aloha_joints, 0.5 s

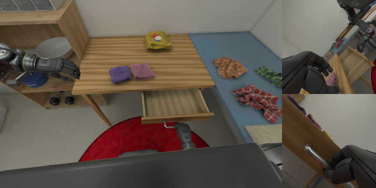R joints -19 56 -62 113 -84 -69 123, 285 -235 690, 65 -2 -76, 76 -2 65, 0, tips 13 40 102, 18 46 105, 3 40 103, -10 44 102, -23 53 92. L joints 71 75 -74 100 -34 66 95, 452 244 982, 8 -43 -90, 5 90 -43, 31, tips 13 -18 104, 18 -61 105, 3 -61 105, -11 -61 102, -23 -63 91. Torso joints 672. Base. Head -6 57. Camera 124 -7 1332, 54 -5 -84, -10 -100 0
[1.247, 1.310, -1.292, 1.738, -0.600, 1.154, 1.665, 0.38, 0.013, -0.018, 0.104, 0.018, -0.061, 0.105, 0.003, -0.061, 0.105, -0.011, -0.061, 0.102, -0.023, -0.063, 0.091, -0.331, 0.986, -1.080, 1.980, -1.458, -1.211, 2.147, 0.00, 0.013, 0.040, 0.102, 0.018, 0.046, 0.105, 0.003, 0.040, 0.103, -0.010, 0.044, 0.102, -0.023, 0.053, 0.092, 0.672, 0.000, 0.000, 0.000, -0.100, 1.000]

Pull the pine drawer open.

[1.246, 1.313, -1.291, 1.741, -0.599, 1.153, 1.664, 0.38, 0.013, -0.018, 0.104, 0.018, -0.061, 0.105, 0.003, -0.061, 0.105, -0.010, -0.061, 0.102, -0.023, -0.063, 0.091, -0.371, 0.990, -1.097, 1.993, -1.498, -1.254, 2.156, 0.00, 0.017, 0.061, 0.090, 0.016, 0.030, 0.098, 0.004, 0.037, 0.101, -0.010, 0.042, 0.100, -0.022, 0.050, 0.091, 0.672, 0.000, 0.000, 0.000, -0.100, 0.998]
